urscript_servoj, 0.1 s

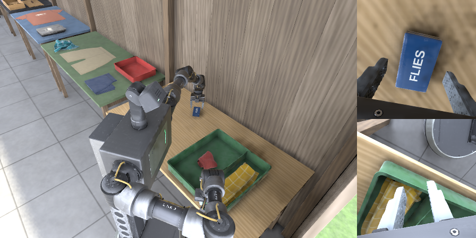R joints 93 12 -102 123 -69 -6 99, 378 -38 182, -3 17 -98, -99 -17 0, 32. L joints 72 92 -135 52 -34 34 -15, 122 852 62, 0 0 -100, 99 13 0, 82. Torso joints 836. Base. Camera 416 -640 1252, -22 72 -66, 95 30 1
servoj([1.6151, 0.2062, -1.7832, 2.1410, -1.2019, -0.1060, 1.7361]) # right
rq_move(182) # right
servoj([1.2634, 1.6089, -2.3506, 0.9012, -0.5992, 0.5917, -0.2653]) # left
rq_move(65) # left
set_torso([0.836])
set_base([0.000, 0.000, 0.0000])

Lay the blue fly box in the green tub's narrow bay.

servoj([1.6243, 0.2062, -1.7774, 2.1467, -1.2047, -0.0966, 1.7436]) # right
servoj([1.1357, 1.5426, -2.4649, 0.8935, -0.3047, 0.6404, -0.0357]) # left
set_torso([0.832])
set_base([0.000, 0.000, -0.0001])
